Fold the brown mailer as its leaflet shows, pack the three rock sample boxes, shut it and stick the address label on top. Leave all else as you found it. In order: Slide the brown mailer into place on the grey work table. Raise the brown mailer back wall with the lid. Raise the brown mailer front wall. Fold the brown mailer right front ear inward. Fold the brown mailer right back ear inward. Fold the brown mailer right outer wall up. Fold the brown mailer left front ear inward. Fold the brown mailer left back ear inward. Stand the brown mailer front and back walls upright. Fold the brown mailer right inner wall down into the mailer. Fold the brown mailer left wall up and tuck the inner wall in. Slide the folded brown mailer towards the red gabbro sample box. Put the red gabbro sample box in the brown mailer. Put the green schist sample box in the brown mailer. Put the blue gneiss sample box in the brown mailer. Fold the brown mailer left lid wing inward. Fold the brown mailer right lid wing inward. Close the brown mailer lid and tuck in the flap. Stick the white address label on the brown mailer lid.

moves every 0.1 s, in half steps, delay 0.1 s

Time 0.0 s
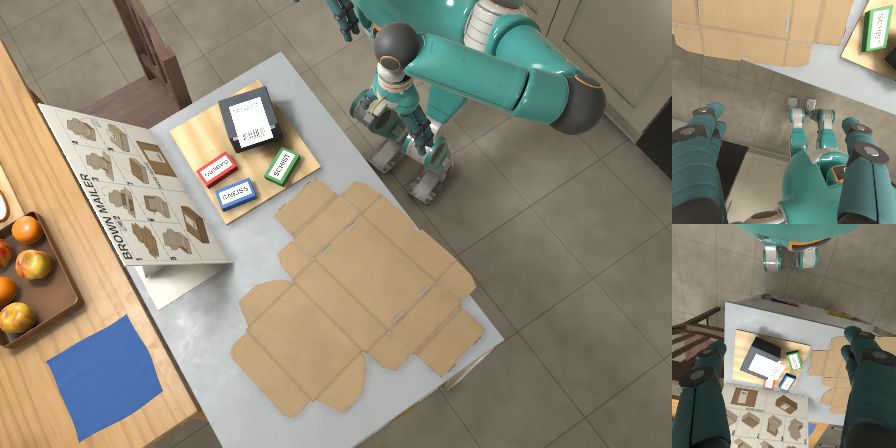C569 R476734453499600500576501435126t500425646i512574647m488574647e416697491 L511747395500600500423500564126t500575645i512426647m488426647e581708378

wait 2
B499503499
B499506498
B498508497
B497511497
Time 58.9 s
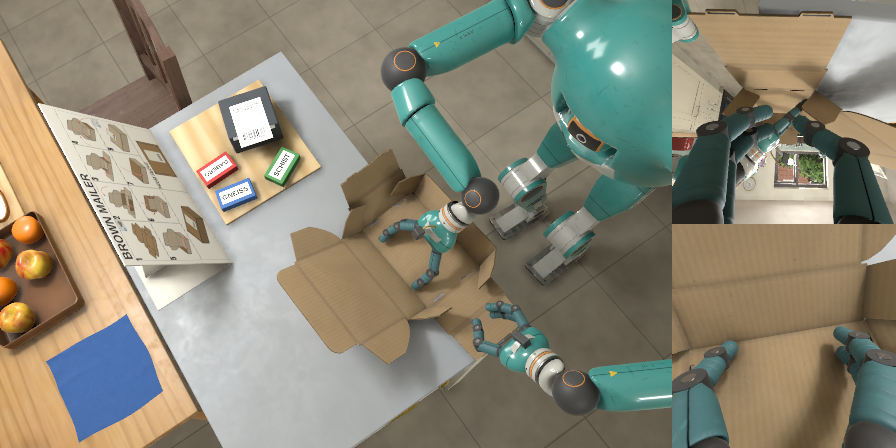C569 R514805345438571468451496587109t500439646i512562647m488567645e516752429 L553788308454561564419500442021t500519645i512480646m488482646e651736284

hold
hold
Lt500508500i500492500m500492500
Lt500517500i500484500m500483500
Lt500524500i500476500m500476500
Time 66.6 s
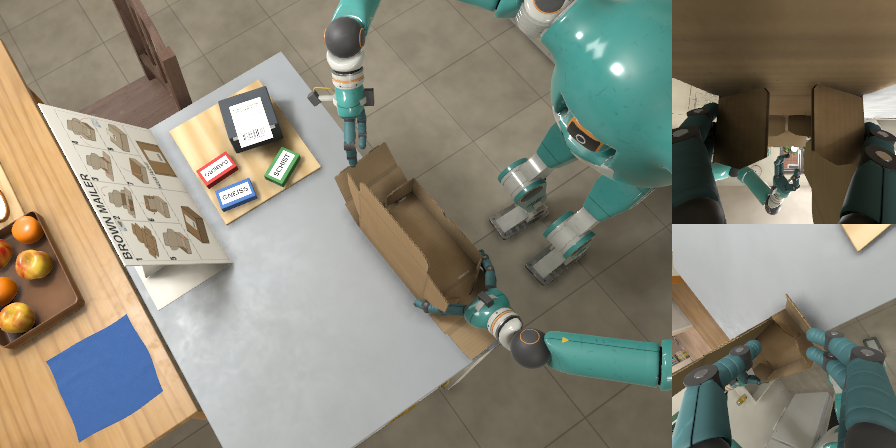C569 R490766392506584445514553583050t500466645i512533646m488533646e513738490 L540802332450552570417497444126t500590636i512424645m488421643e639747285

R474508533483522452500e510510528 Lt500494504i500510503m500502501
R475508531481524451500 Li500511503m500503501
R480506524485520462500 Lt500493504
R490504513492508482500 Lt500493504i500510503m500501501
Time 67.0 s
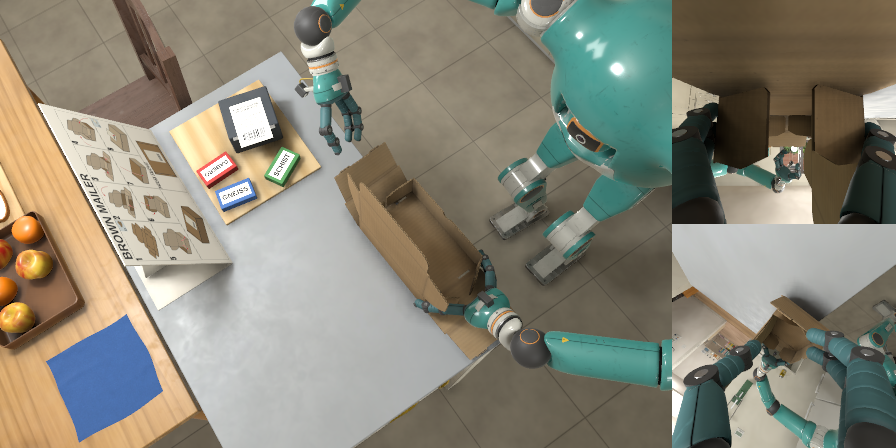C569 R484768399522570432547553570050t500466645i512533646m488533646e516741496 L540802332450552570417497444126t500591636i512425644m488422644e639747285

Lt500494504i500509503
R501500498500500500500 Li500508503m500499500
hold
hold
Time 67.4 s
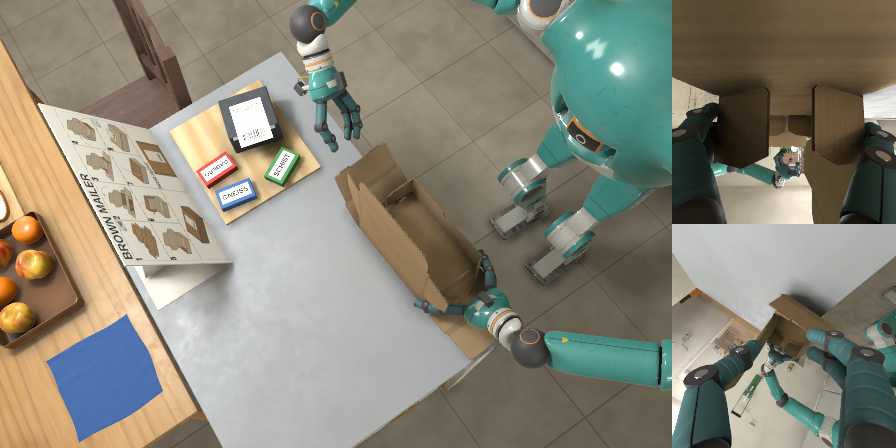C569 R484768400524567430551553568050t500466645i512533646m488533646e516742498 L540802332450552570417497444126t500591636i512424644m488421644e639747285

L500502500t500494503i500507503
hold
R504500501
Lt500495503
Li500509503m500502501
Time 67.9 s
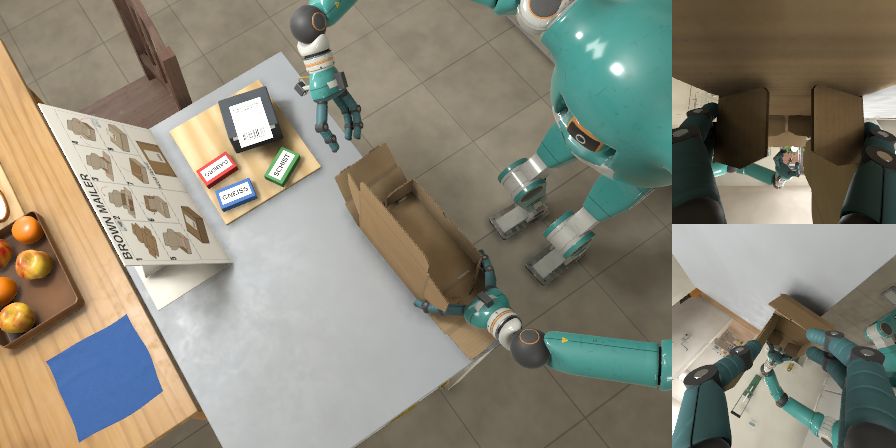C569 R484768400524567430550553568050t500466645i512533646m488533646e516742498 L540802332450552570417497444126t500590636i512424645m488421644e639747285

Lt500494504i500510503m500503501
hold
R501498496503502499500t500503500i500497500m500497500 Lm500502501
R504486478514514493500t500505500i500495500m500490500 Lt500494504i500509503m500500501
R508474454527526487500t500505500 Li500508503m500499500
R510468442533532483500t500505500i500495500m500495500
